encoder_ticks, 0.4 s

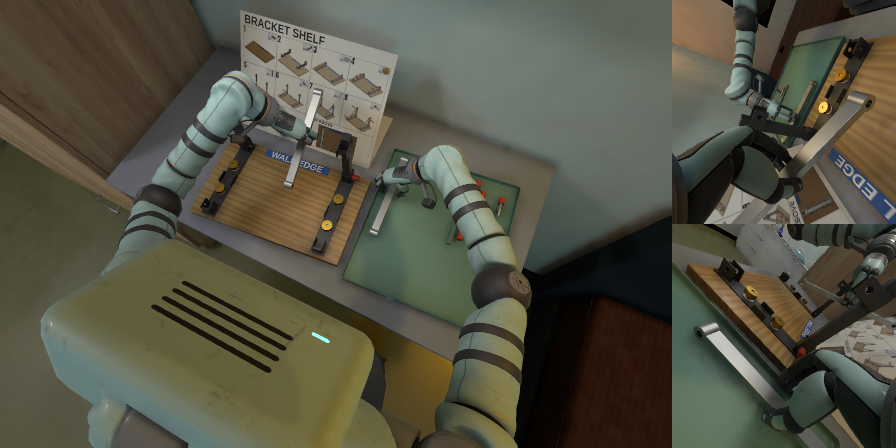R joints 74 20 -59 51 118 -75 -40, 564 23 34, 0 0 -100, -8 100 0, 31, tips 13 18 104, 17 62 105, 3 61 105. L joints 39 48 -7 98 108 -98 -32, 544 259 152, 37 3 -93, -11 99 -1, 15, tips 13 -25 104, 18 -53 105, 3 -53 105. Torso joints 235. Base. Camera 149 -76 833, 31 22 -92, 46 -89 -5
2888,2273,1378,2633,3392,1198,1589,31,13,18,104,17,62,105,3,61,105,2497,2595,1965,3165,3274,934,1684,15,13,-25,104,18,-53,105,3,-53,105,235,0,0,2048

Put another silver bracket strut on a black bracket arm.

2879,2260,1378,2615,3382,1210,1578,25,13,24,103,17,58,104,3,59,104,2498,2595,1965,3166,3274,934,1685,1,14,-38,100,17,-43,102,4,-48,103,235,0,0,2048
